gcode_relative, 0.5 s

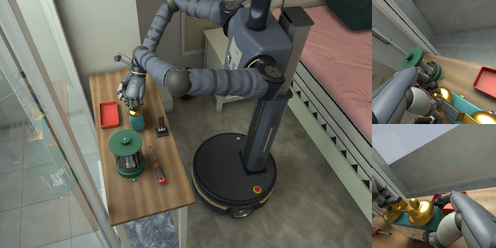R 567 -68 88, -9 88 -46, 99 10 0, 52, tips 16 13 124, 24 80 125, 7 80 125, -10 43 56, -22 42 51. L 557 49 153, 0 0 -100, -45 -89 0, 8, tips 15 -34 124, 24 -56 126, 6 -58 125, -10 -40 64, -21 -39 58. Base. Camera 517 990 1124, -13 -63 -77, -98 18 1

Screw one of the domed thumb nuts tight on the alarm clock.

T1 G91 G1 X0.0 Y0.0 Z0.0 A0.0 B0.0 C0.0 S37.6
T2 G91 G1 X-0.3 Y0.3 Z-0.1 A-0.3 B-0.2 C-22.0 S0.0
T2 M100 (thumb) -0.4 -2.7 -0.7
T2 M100 (index) -0.6 2.3 -1.7
T2 M100 (middle) 0.3 2.7 -1.1
T2 M100 (ring) 0.1 0.1 -3.8
T2 M100 (little) -0.4 -0.4 -3.4
